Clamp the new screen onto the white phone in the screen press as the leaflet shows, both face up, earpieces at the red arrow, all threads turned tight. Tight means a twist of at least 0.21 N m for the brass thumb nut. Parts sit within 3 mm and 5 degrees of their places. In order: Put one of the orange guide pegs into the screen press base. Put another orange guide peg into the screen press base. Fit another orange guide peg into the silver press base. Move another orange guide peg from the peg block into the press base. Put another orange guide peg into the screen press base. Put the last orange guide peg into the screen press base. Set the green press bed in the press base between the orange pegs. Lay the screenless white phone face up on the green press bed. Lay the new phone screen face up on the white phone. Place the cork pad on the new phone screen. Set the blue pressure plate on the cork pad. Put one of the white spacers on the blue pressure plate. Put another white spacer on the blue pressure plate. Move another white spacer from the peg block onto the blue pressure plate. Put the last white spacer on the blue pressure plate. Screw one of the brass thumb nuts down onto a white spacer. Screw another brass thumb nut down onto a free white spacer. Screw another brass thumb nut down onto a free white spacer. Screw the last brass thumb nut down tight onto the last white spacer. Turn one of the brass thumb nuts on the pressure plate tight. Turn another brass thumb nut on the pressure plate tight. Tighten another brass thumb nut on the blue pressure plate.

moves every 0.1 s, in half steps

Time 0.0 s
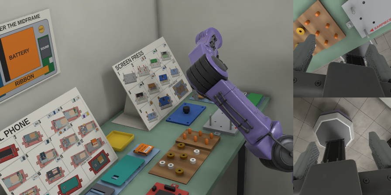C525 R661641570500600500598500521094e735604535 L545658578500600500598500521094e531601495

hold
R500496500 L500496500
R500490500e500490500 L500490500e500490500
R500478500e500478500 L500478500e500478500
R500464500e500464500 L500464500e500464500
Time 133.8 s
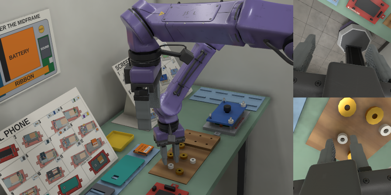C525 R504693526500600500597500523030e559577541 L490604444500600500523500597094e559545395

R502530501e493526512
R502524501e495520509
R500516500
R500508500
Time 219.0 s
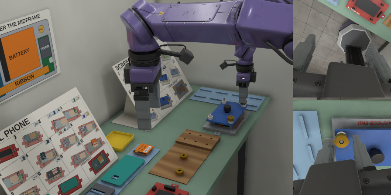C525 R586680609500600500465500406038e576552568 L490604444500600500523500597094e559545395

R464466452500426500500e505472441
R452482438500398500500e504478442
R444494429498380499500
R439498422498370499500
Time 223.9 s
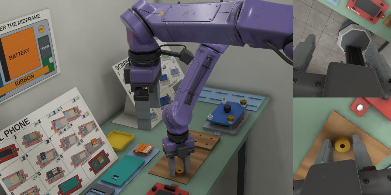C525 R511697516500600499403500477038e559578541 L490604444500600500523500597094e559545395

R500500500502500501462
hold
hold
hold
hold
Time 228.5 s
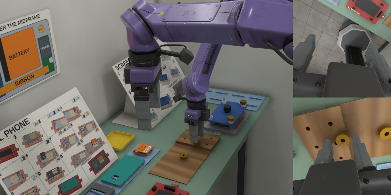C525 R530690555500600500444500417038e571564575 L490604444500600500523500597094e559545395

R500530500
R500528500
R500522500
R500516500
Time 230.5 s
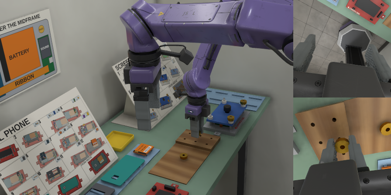C525 R531684558499600500444500417025e574561577 L490604444500600500523500597094e559545395

R544414574500490500500
R553434594501482498500
R559456607500478497500
R563476612500476497500
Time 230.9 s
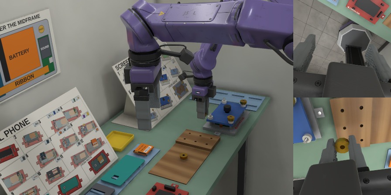C525 R539674572499600500452500412025e588554588 L490604444500600500523500597094e559545395

R561488611500478500500
R552496593500482500500
R542500573501486498500
R527500544
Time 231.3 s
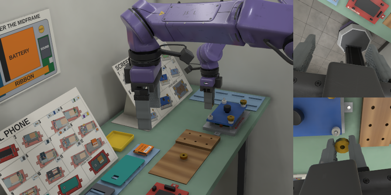C525 R547673586500600499461499408025e601555598 L490603444500600500523500597094e559545395

hold
R505500509
hold
hold
hold
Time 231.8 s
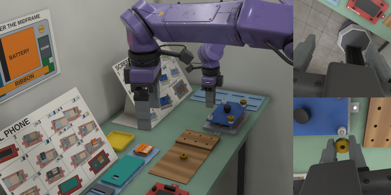C525 R549673588500600500462500407025e603555599 L490604444500600500523500597094e559545395

R499506502
R499514502
R499524502
R499532502
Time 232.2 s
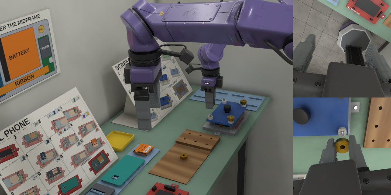C525 R548675588500600500462500407025e602556599 L490604444500600500523500597094e559545395

R499536502
R500534500
R500526500
R501518498
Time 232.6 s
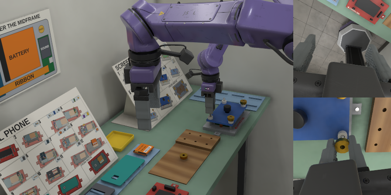C525 R548680589500600500462500407025e598558599 L490604444500600500523500597094e559545395

R500512500
R502510501
R500508500
R500508500
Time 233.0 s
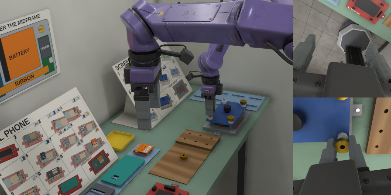C525 R548682589500600500462500407025e597559599 L490604444500600500523500597094e559545395

R500508500
R500508500
R500508500
R500506500
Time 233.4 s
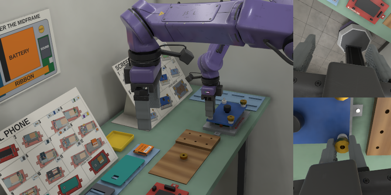C525 R548683589500600500462500407025e596560599 L490604444500600500523500597094e559545395

R500504500
hold
hold
hold
R500502500500544500500
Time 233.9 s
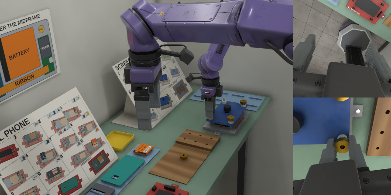C525 R548684589500600500462500407025e596560599 L490604444500600500523500597094e559545395

R500502500499586502500
R500502500499622502500
R500502500500638500500
R500502500500644500500
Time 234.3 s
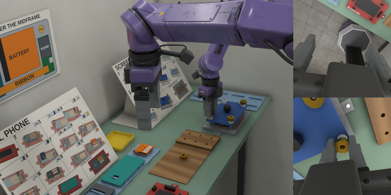C525 R548684589500600500420500439025e591557594 L490604444500600500523500597094e559545395

R500502500500644500500
R500502500500644500500
R500502500500644500500
R500502500500644500500
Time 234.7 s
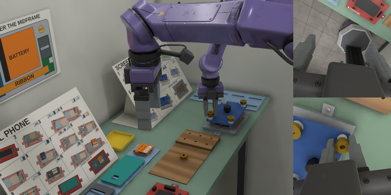C525 R548684589500600500401500513025e585553585 L490604444500600500523500597094e559545395

R500502500500644500500
R500502500500646500500
R500502500500646500500
R500502500500644500500
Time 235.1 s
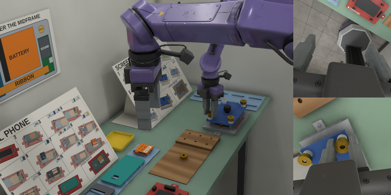C525 R548684589500600500440500580025e581552577 L490604444500600500523500597094e559545395

R500502500500644500500
R500502500499644502500
R500502500499644502500
R500502500500644500500
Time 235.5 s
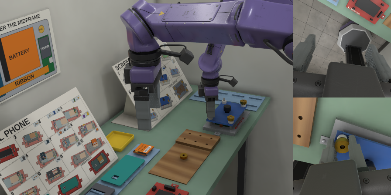C525 R548684589500600500513500599025e577552571 L490604444500600500523500597094e559545395

R500502500500644500500
R500502500500644500500
R500502500499646502500
R498502499499646502500
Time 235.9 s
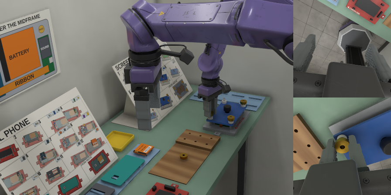C525 R548684589500600500580500561025e574553564 L490604444500600500523500597094e559545395

R498502499499644502500
R498502499499644502500
R498502499499644502500
R498502499499644502500
